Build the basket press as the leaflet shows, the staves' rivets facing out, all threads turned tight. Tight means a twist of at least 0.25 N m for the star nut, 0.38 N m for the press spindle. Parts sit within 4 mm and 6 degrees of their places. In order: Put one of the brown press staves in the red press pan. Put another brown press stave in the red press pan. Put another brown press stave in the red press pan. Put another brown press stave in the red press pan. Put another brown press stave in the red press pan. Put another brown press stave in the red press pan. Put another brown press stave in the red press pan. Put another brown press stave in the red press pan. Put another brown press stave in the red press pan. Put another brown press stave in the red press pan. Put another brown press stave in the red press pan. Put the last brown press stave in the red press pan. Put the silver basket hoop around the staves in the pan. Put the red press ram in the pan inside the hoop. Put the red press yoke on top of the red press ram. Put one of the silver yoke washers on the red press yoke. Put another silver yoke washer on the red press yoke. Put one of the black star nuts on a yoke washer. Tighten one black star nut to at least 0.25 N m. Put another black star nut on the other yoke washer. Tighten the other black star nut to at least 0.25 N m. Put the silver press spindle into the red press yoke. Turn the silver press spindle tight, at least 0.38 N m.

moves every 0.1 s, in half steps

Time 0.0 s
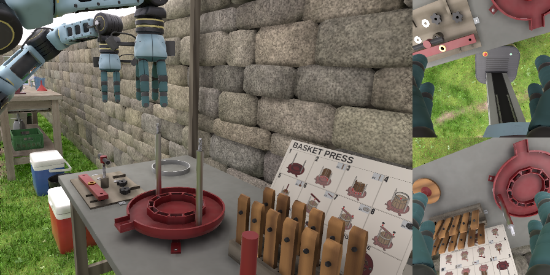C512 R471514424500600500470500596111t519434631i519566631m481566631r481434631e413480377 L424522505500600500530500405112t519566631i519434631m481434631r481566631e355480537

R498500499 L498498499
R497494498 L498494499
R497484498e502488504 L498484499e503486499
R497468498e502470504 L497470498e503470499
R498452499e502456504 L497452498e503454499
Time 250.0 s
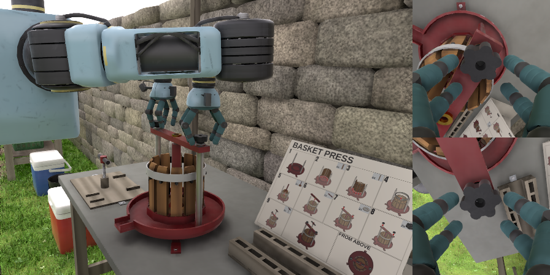C512 R500543450500600500594500534047t519469631i519532631m481531631r481469631e515490375 L466543506500600500535500594047t518531631i519468631m481469631r481532631e397498537

R516500509500366500500 L501498519500366500500
R513500510500386500500t500506500i500494500m500495500r500505500 L498498515500386500500t500494500i500506500m500506500r500494500
R507498508500424500500t500512500i500488500m500489500r500512500 L497498510500424500500t500488500i500512500m500512500r500488500
R502498504501458498500t500512500i500488500m500488500 Lt500488500i500512500m500512500r500488500
Rt500504499i500494499m500494499r500506499 Lt500496499i500507499m500506499r500493499
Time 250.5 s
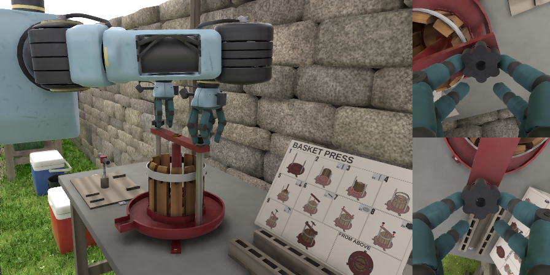C512 R502543452500600500556500583030t519477632i519523631m481521631r481479631e515491376 L466543508500600500474500597030t518523632i519476632m481479631r481521631e396498537

Rt500513495i500480493m500481493r500519493 Lt500487494i500520492m500519492r500481492
Rt500525487i500463480m500466481r500534481 Lt500475488i500537480m500534481r500466481
R499500497500506500500t500532482i500455470m500461473r500539473 L499498497502504501500t500472486i500541475m500535477r500465477
R497498494500532500500t499530484m500475482r500525482 L501496494502530501500t500479491i500532483m500514491r500485491
R492498491500564500500t499533483i500454469m500473481r500527481 L501496489500564500500t500486495i500523490m500505498r500494498
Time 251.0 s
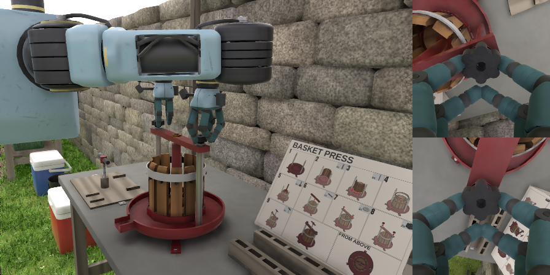C512 R502543452500600500562500578025t519479630i519521630m481505624r481495624e515491376 L466543508500600500481500598026t519521630i519479630m481495624r481505625e396498537

R486498488500600500500e499492497 L501496482500602500500t500489496i500519492m500501499r500498499
R483498486500628500500e500490496 L497496477500626500500t500487496i500522491m500505498r500495498e510494499
R479498488500642500500t501529486i500458474m500477484r500523484e499490497 L492498477500642500500t500484494i500528488m500510495r500490495e505492499
R476498493500648500500t501531484i500455470m500474481r500526481e500492500 L490498478500648500500t500480492i500532484m500515492r500486492
R476498498502650501500t501531485i500456472m500475482r500525482 L485498482500650500500t500477490i500536480m500518489r500482489
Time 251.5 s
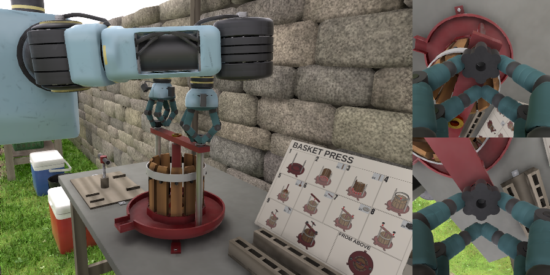C512 R498543450501600500600499500025t519480630i519521630m481505625r481495625e515489375 L465543504500600500566501575026t519521630i519479630m481495625r481506625e397498537

R477498503502652501500t500530486i500457473m500476483r500524483 L481498485501650498500t500474488i500540476m500521486r500479485
R479498509502652501500 L479496488501650498500t500472486i500543472m500524483r500475482
R481498512500652500500i500458474m500477484r500523484 L476496493501652498500t500473486m500523483r500476482
R484498516500652500500 L476496498500652500500i500542473r500477483
R489498519500652500500t500529487i500459475m500478485r500522485e498492524 L477496503502652501500t500474487i500541474m500522484r500478484
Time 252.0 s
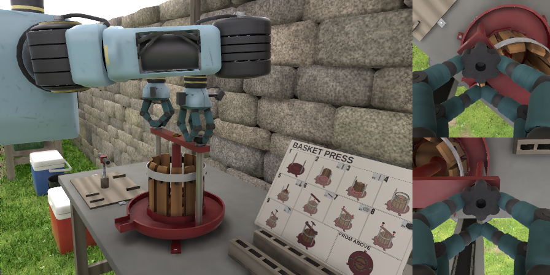C512 R494543452500600499548499412025t519479630i519521630m481505625r481495625e515489378 L461543502500600499598500479025t519520629i519479630m481495625r481505625e394498538

R493498521500652500500t500528487i500460476e497488526 L479496509500650500500
R497498521503650499500m500479486r500521486 L481496512501650498500
R504498521501650498500 L486496517501650498500
R507498520501650498500 L489496519501652498500
R513498517500652500500 L495496520501652498500
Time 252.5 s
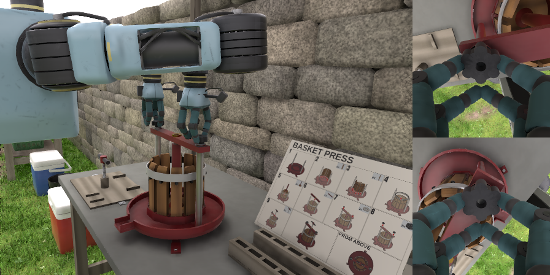C512 R494543457500600499447500415025t519479630i519521630m481505625r481495625e514487383 L457543506500600500529500404025t519520629i519479630m481495625r481505625e390498539

R517498514501652498500 L499496522500652500500
R520498509501652498500e498490508 L504496521500650500500e491494504
R522498506501650498500t500527488i500460477m500480487r500520487e498488503 L510496519500650500500
R522498501503650499500e499492497 L513496517498650499500
R524498495501650498500e499492497 L517496514498650499500
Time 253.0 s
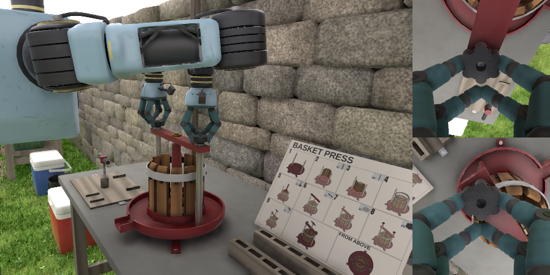C512 R498543459500600500400500505025t518479630i519521630m481505625r481495625e514486384 L458543510499600500431499428025t519520629i519479630m481495625r481505625e388497539

R524498491500650500500e500494491 L520496509498652499500
R521498487500648500500e501492487 L522496506501648498500
R516498484500634500500 L522496501501636498500
R512498484501614498500 L520496497500614500500
R507498488501576498500t500526489i499461478 L514496496500576500500
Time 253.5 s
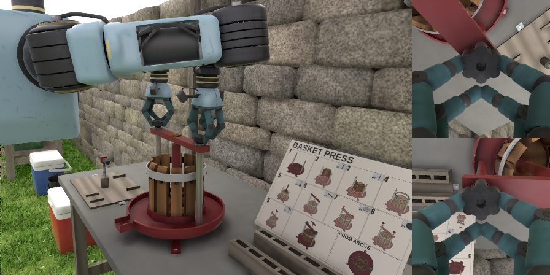C512 R502543457500600500445500584025t518480630i519521630m481505625r481495625e514484382 L462543512500600500401500514025t519520630i519479630m481495625r481505625e391498538

R504498493500542500500 L506496497500540500500
Rt500521492i499468484m500487493r500513493 L502496497i501541474r500477484
Rt500515495i499476490m500495498r500505498
Rt500515496i499477491m500496498r500504498 Lt499476488i501539476m500520486r500480486
Rt500518495i499473489m500492496r500508496 Lt499475488i501539475m500521485r500479485
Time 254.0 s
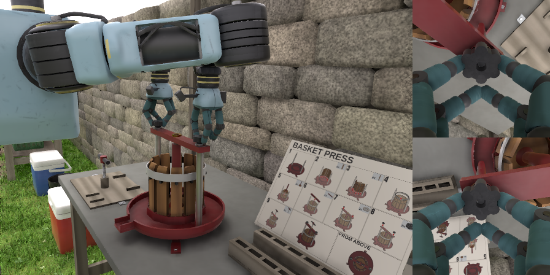C512 R502543457500600500456500590026t518479631i519521631m481506626r481494626e514484381 L463543512500600500403500525025t519520629i519479630m481495625r481505625e392498538

Rt500509498i500486496m500495498r500505498 Lt500487495i501522490m500511493r500489493
Rt500500499i500499500m500499500r500501500 Lt501500500i500500501m500501500r500499500
Rt500498499i500502499m500502500r500498500 Lt501502500i500498500m500498500r500502500
Rt500496499i500504499m500504500r500496500 Lt500503500i500496500m500496500r500504500
Rt500490500i500510499m500516502r500484502 Lt500509501i500490500m500485503r500515503
Rt500488501i500511500m500519504r500481504 Lt500511500i500489500m500481504r500518504
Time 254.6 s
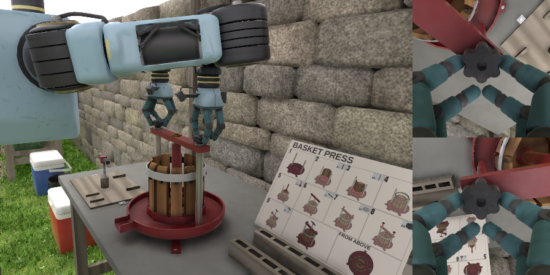C512 R503543457500600500456500590037t519473630i519527630m481512627r481488627e514484381 L463543512500600500403500525036t519526630i519474630m481489626r481511626e392498538

Rt500494501i500505501m500518504r500482504 Lt500508501i500494501m500482505r500518505
Rt500500501m500512502r500488502 Lt500501500m500487503r500512503
Rt500502500m500507501r500493501 Lm500492502r500508502
Ri500499500
R498498499500482500500 L497500498500484500500
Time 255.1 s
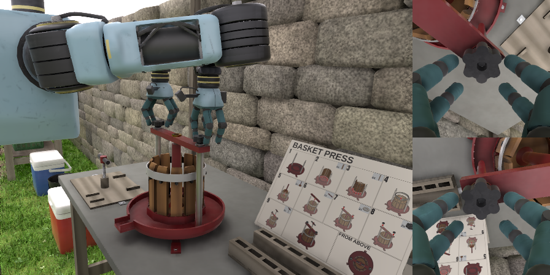C512 R503543457500600500456500590047t518468631i519532631m481530631r481470631e514484381 L463543511500600500403500525048t519532631i519468631m481470631r481530631e392498538

R494498503500452500500 L491500500500454500500
R489498507500418500500r500499500 L485498498500418500500m500499500
R484500512500386500500 L480498495500386500500
R480500511500366500500 L477498492500366500500
R477500508500354500500 L479498488500356500500
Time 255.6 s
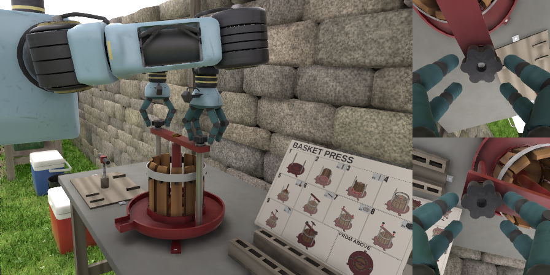C512 R501543459500600500414500551047t518468631i519532631m481531631r481469631e514485383 L460543511500600500405500469047t519532631i519468631m481469631r481531631e389498539

R476500502500352500500e500502509 L481498485500350500500e489496503
R476498498500350500500 L486498480500350500500e492494502
R476498493500350500500m500501500 L488500477500350500500
R477498487500350500500 L493498475500350500500
R479498484500350500500 L498500476500348500500
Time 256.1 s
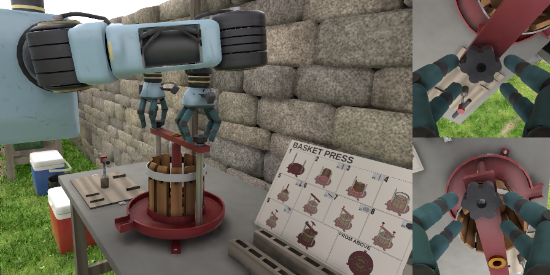C512 R496543459500600500413500450047t518468631i519532631m481531631r481469631e514486384 L457543508500600500480500402047t519532631i519468631m481469631r481531631e388497539

R484500479500350500500 L502498476500348500500
R488500477500350500500 L507498476500350500500
R492500474499350502500 L510498478500350500500
R496498475499348502500 L515500481500350500500e523498497
R502498476500348500500e502504480 L520500486500348500500
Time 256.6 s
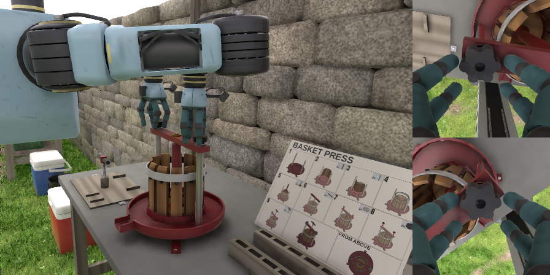C512 R494543455500600500501500400047t518468631i519532631m481531631r481469631e514488381 L459543503500600500576500435047t519532631i519468631m481469631r481531631e392498538

R507500476500350500500e502500476 L521498491500348500500
R512500479500350500500 L522498494500350500500
R515500481500350500500 L521500500500350500500
R518498485500350500500 L520500505500350500500
R520498489500350500500 L517500510500350500500
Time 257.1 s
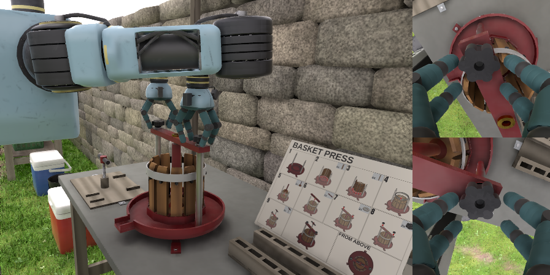C512 R496543451500600500588500452047t518468631i519532631m481531631r481469631e515489376 L464543503500600500594500535047t519532631i519468631m481469631r481531631e396498537

R522498494500350500500 L515498513500350500500
R521500500500348500500 L512498516500350500500
R520500505500348500500e500502504 L508498518500350500500
R518500508498358499500 L503500520500358500500
R516498509498374499500 L499500518500372500500
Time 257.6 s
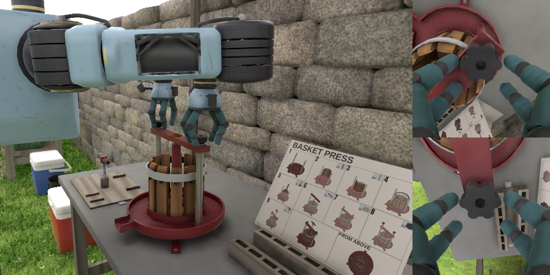C512 R501543451500600500585500553047t518468631i519532631m481531631r481469631e515490375 L466543506500600500517500599047t519532631i519468631m481469631r481531631e397498537

R509498508500404500500t500512500i500488500m500489500r500511500 L497498514500404500500t500489501i500512500m500512500r500488500
R504498505500442500500 L498498508500442500500
Rt500511500i500489500m500489500r500511500 Lt499489500i500512500m500511500r500489500
Rt500507497i500488496m500489497r500511497 Lt499492497i500514496m500513496r500487496
Rt500518492i500472487m500476489r500524489 Lt500480491i500531485m500528487r500472486
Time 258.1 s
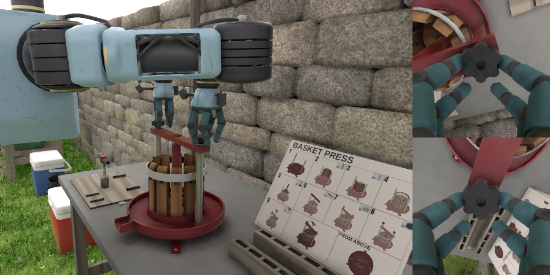C512 R502543452500600500555500583029t519478631i519523632m481519630r481481630e515491377 L466543508500600500474500596029t518522631i519477632m481482630r481518631e396499537

Rt500527486i500459476m500465479r500535479 Lt500471484i500544471m500538474r500461473
R498498496500516500500t500524489i500464480m500476486r500524486 L500498496502518501500t500473486i500542474m500528481r500472480
R495498493500546500500t500526488i500461477m500481488r500519488 L500498491502548501500t500475488i500539477m500520487r500480487
R490498490500584500500t500528486i500458473m500477485r500523485 L500496484500584500500t500476489m500519488
R485498487500616500500t500525488i500461477m500481488r500519488 L497496480500614500500e511494497
